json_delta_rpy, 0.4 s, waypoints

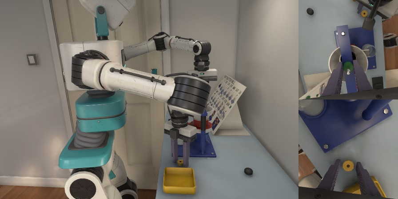R 349 -129 16, 0 -1 -100, 64 -77 1, 44. L 485 18 206, 0 0 -100, -98 21 0, 28. Base. Camera 186 -839 495, 6 96 -27, 99 -8 -6

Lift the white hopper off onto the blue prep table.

{"right": {"position": {"x": 0.8, "y": 1.3, "z": 35.5}, "rotation": {"roll": 0.0, "pitch": 0.0, "yaw": -0.2}, "grip": 0.65}, "left": {"position": {"x": 0.1, "y": 0.0, "z": 30.9}, "grip": 0.00}}
